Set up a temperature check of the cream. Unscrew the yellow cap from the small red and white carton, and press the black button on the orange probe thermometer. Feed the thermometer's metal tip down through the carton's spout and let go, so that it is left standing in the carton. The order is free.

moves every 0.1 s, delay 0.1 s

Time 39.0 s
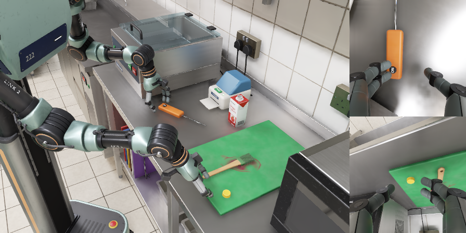C537 R522687411552585511478501598048t500467646i512532647m488532647e414641423 L482695532525597498439514422062t500540645i512461647m488461646e398645570

hold
R498498500 L500506499500499500500
L501513498
L500513498
L499510499500500499500
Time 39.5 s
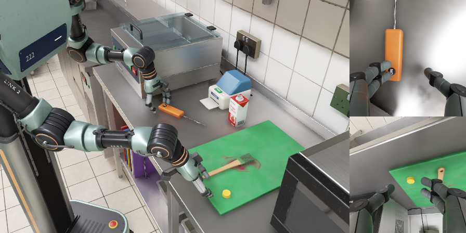C537 R522687411552585511478501598048t500467646i512532647m488532647e414641423 L483699532524597498440514421062t500540645i512461647m488461646e397647567

L499505500
R499499500 L498500500
L499492500
L501485501500500502500
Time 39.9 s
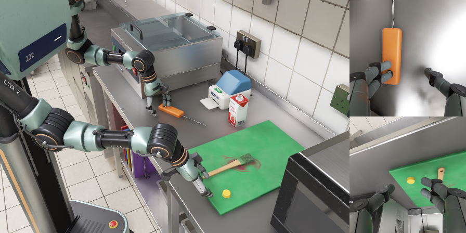C537 R521687411552585511478501598048t500467646i512532647m488532647e414641423 L483700531525597499440515421062t500540645i512461647m488461646e396647567

L508486502502499505500
L513492503504499508500
L517496503506499510500
L518498503506499511500
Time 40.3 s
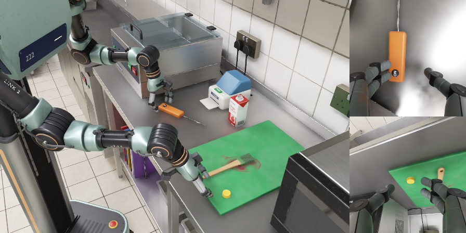C537 R522687411552585511478501598048t500467646i512532647m488532647e414641423 L486696532519598501440513421062t500540645i512461647m488461646e403648565

L516499503506498510500
L513498503505499508500
L510498502504499506500
L508498502503499505500
